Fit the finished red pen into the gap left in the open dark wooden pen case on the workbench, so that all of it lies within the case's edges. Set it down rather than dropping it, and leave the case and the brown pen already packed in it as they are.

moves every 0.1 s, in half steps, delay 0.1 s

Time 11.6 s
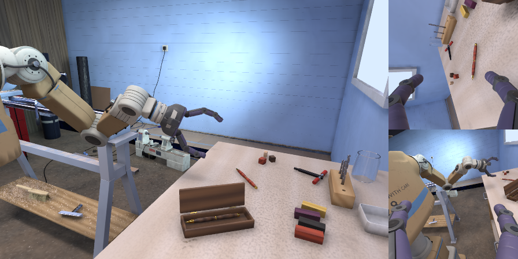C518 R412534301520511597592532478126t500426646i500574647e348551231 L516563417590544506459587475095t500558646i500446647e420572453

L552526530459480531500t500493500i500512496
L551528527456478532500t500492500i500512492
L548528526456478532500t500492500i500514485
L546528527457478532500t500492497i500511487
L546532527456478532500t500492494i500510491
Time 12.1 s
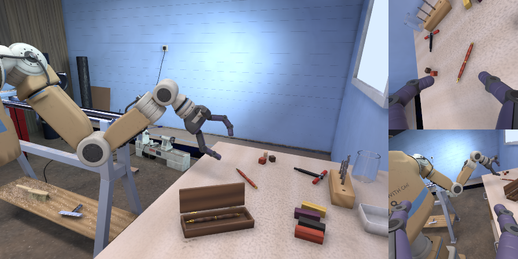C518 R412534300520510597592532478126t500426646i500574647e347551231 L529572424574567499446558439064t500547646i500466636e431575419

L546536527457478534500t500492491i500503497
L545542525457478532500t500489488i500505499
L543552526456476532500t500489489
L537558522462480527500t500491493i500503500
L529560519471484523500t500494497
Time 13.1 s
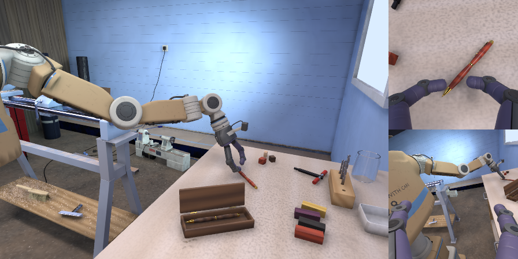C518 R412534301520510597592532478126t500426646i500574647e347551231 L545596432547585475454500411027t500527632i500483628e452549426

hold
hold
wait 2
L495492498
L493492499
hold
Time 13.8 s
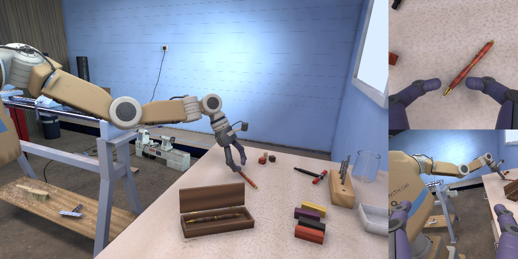C518 R412534301520510597592532478126t500426646i500574647e347551231 L545596432548584476454500411033t500525630i500475631e452550426

hold
hold
L496498500
L496500500
L495504498
L495504498
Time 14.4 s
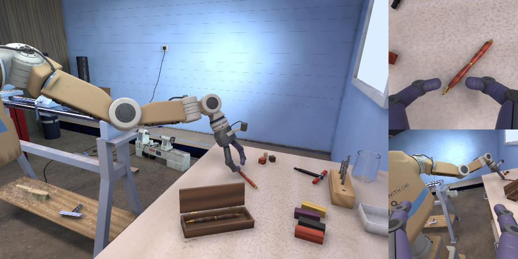C518 R412534301520510597592532478126t500426646i500574647e347551231 L544596432548584475454500411033t500525630i500475631e451550425

L495506498501500502500
L495506498
L495506498
L495506498
L496504500
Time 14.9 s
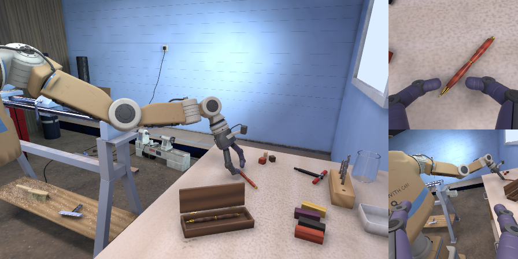C518 R412534301520510597592532478126t500426646i500574647e347551231 L544598432547585476454500411033t500525630i500475631e451551425

L496504500
L496504500
L496504500
L496502500
L497504499
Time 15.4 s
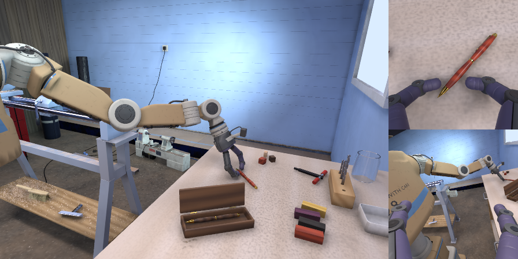C518 R412534301520510597592532478126t500426646i500574647e347551231 L544601432547585476454500411033t500525630i500475631e451551426

L497504499
L496496500
hold
hold
hold
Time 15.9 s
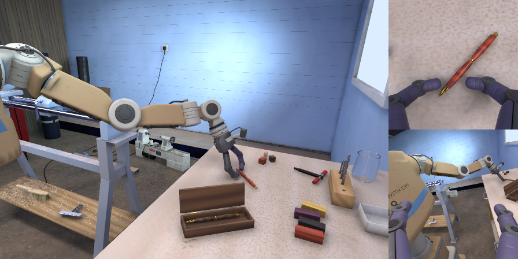C518 R412534301520510597592532478126t500426646i500574647e347551231 L544601432547585476454500411033t500525630i500475630e451551426

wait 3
L497498499t500493500i500505500
hold
hold
Li500505500
hold
Lt500499500i500504500
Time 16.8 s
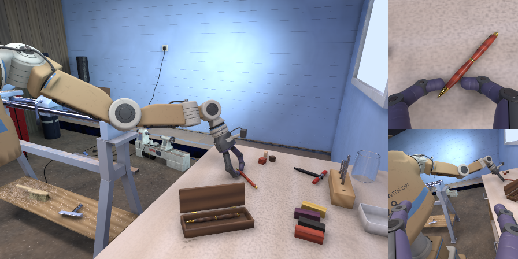C518 R412534301520510597592532478126t500426646i500574647e347551231 L544601432547585476454500411021t500518630i500480630e451551426

Lt500498500i500504500
Lt500497500i500504500
Lt500497500i500504500
Lt500497500i500504500
Lt500500501i500504500
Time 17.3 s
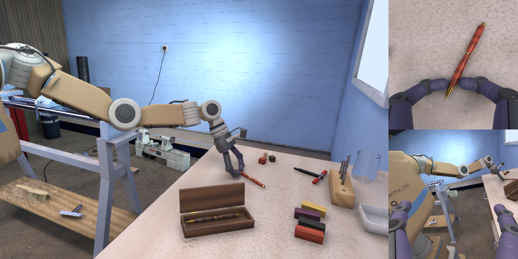C518 R412534301520510597592532478126t500426646i500574647e347551231 L544601432547585476454500411013t500516630i500486630e451551426

Lt500495497i500510495
Lt500488492i500520486
Lt500482486i500526478
L496494500t500486490i500520486
L495486498t500486492i500518489
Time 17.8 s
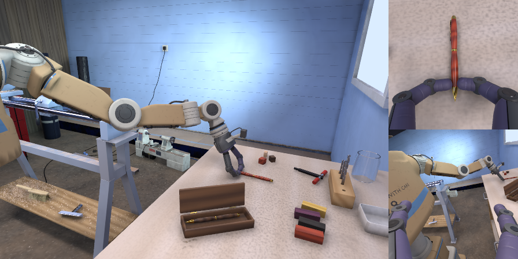C518 R412534301520510597592532478126t500426646i500574647e347551231 L544601432547585476454500411006t500513629i500491628e451551426

L495474498t500490495i500513494
L493458495500498500500t500491495i500512494
L490440489500496500500
L483422473505492502500
L476410454509486505500t500489493i500516490
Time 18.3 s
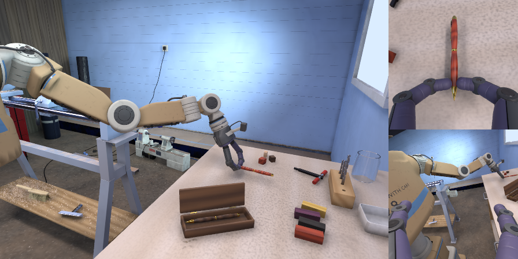C518 R412534301520510597592532478126t500426646i500574647e347551231 L543594431547585477455500411005t500513630i500490630e451552423

L464412431514478506500t500487491i500518487
L455416411517472507500t500485490i500521485
L447436394518468509500t500484488i500524482
L444450387518464509500t500482486i500526479
L443468385519464511500i500527478
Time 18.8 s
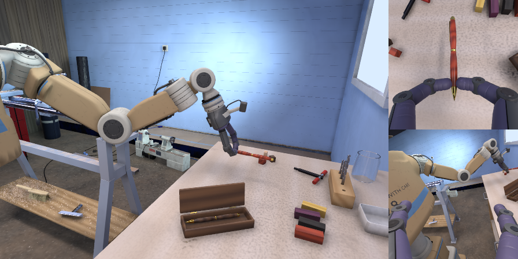C518 R412534301520510598592532478126t500426646i500574647e347551231 L534574413546589497474510404005t500512630i500490630e448556417

L441478382520464510500t500480485i500529478
L443490381520464510500
L444502383519464511500
L446516384518468509500
L452528390514474506500t500479483i500529475
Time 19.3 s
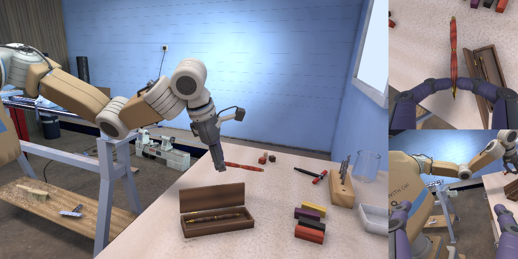C518 R412534300520510598592532478126t500426646i500574647e347551231 L520570383534590526504526404005t500512630i500491631e452547406

L465538408509482505500
L478542435505488502500
L487538464
L495526485
L497514499
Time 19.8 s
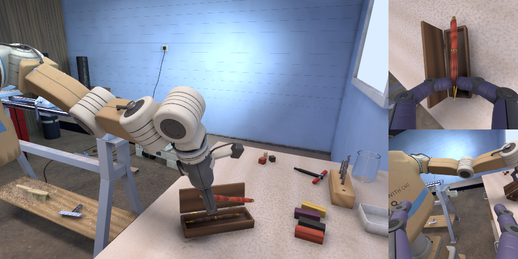C518 R412534300520510598592532478126t500426646i500574647e347551231 L512580362526588539517535408005t500512630i500490631e447538385

Lt500482487i500526480
L497498504t500486490i500521485
Lt500489492i500516489
Lt500490493i500515491
hold
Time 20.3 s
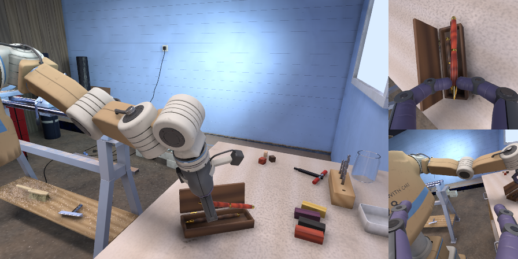C518 R412534300520510598592532478126t500426646i500574647e347551231 L512582361526589538517535408005t500512630i500491631e447539384

hold
L496498506
L498498510
L498498510
hold
hold
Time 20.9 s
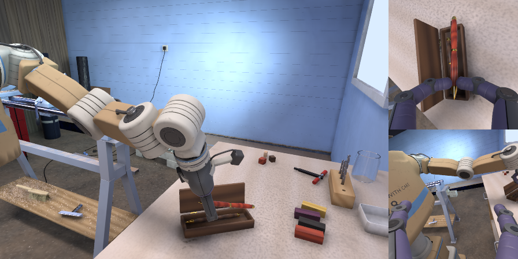C518 R412534300520510598592532478126t500426646i500574647e347551231 L513582362526589538517535408005t500512630i500491631e447539384

L493504508
L489512510
L485524514503498496500
L485532514502496495500
L486534511
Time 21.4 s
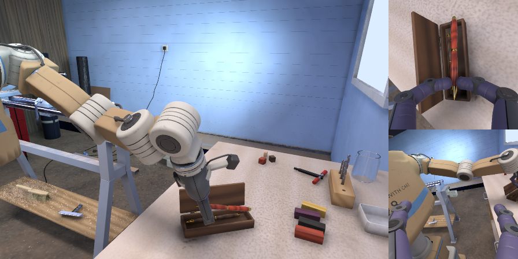C518 R412534300520510598592532478126t500426646i500574647e347551231 L511586364527588539518535408005t500512630i500491631e447543386

L489530510501498497500
L493524508502500499500
L495518507
L495512504
L497506504
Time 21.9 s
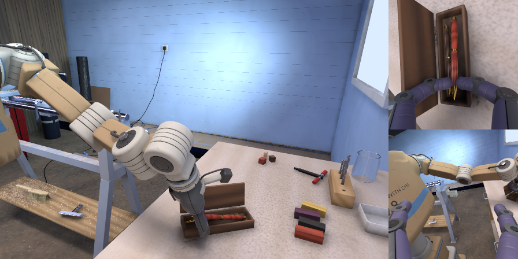C518 R412534300520510598592532478126t500426646i500574647e347551231 L509593365528587540519536409005t500512630i500491631e445548388

L497502504
L497498504
hold
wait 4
L498496501
hold
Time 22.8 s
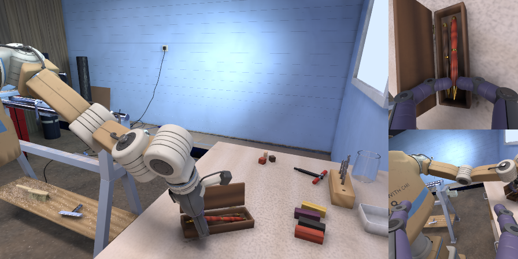C518 R412534300520510598592532478126t500426646i500574647e347551231 L509594365528587540519536409005t500512630i500491631e445548388

hold
hold
Lt500494497i500508496
Lt500501500i500501500
Lt500502500i500498500
Lt500504500i500495500
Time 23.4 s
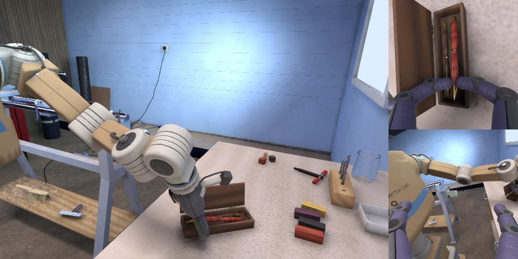C518 R412534300520510598592532478126t500426646i500574647e347551231 L509594364528587540519536409005t500513631i500491631e445548388

Lt500503500i500494500
Lt500501500i500496500
hold
hold
L497492504
L497486504
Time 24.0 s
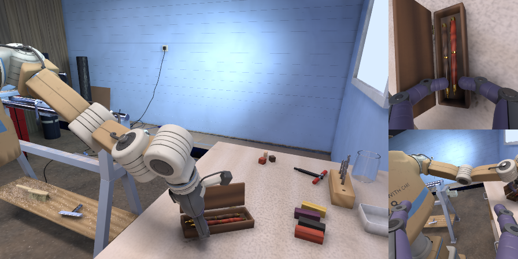C518 R412534300520510598592532478126t500426646i500574647e347551231 L509594364528587540519536409013t500515631i500486631e445548388

L497470499
L497454495
L498444492492504497500
L498444492480510492500
L498452496472514489500
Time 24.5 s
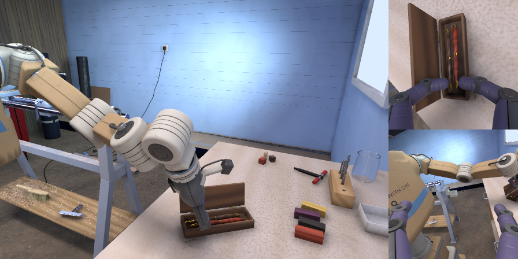C518 R412534300520510598592532478126t500426646i500574647e347551231 L509586362529588538519534408013t500515631i500486631e446545388

L496458497471514490500
L496464497471514490500
L496466495470514488500
L495466494470514488500t500511501i500489500
L495464494472514489500t500519503i500477507e483532510
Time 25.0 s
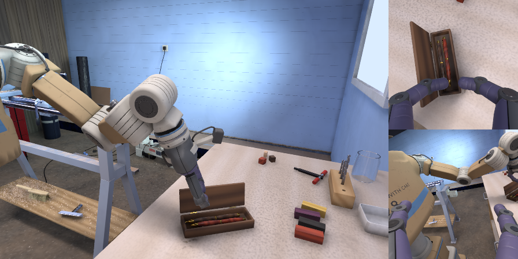C518 R412534300520510598592532478126t500426646i500574647e347551231 L509576360542590510508507401013t500515631i500486631e447553399

L494464492474514488500t500523511i500469515
L492464488474514488500t500532514i500462514
L492470488480510492500t500536511i500461508
L492474488t500532505i500475503
L492484493497502499500t500520500i500484499
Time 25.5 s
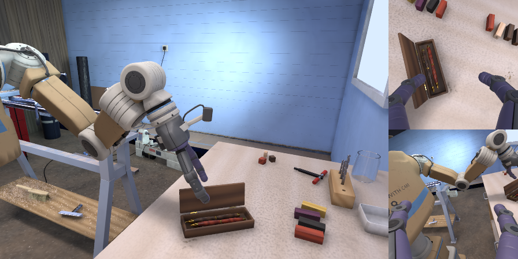C518 R412534300520510598592532478126t500426646i500574647e347551231 L508567356550585485496485401096t500554646i500442647e443560401

L494492496
hold
Lt500501500i500499500
L499496503
hold
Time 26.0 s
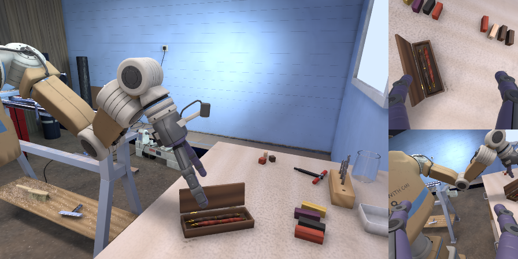C518 R412534300520510598592532478126t500426646i500574647e347551231 L507565355550585483495484401126t500575646i500426646e443559400

hold
hold
hold
hold
hold
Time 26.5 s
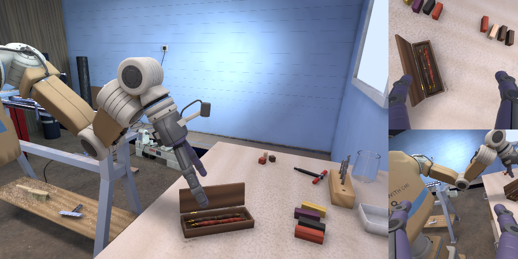C518 R412534300520510598592532478126t500426646i500574647e347551231 L507565355550585483495484401126t500575646i500426647e443559400

hold
hold
hold
hold
hold
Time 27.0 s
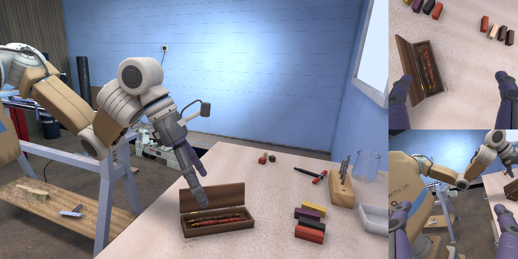C518 R412534300520510598592532478126t500426646i500574647e347551231 L507565355550585483495484401126t500575646i500426647e443559400

done
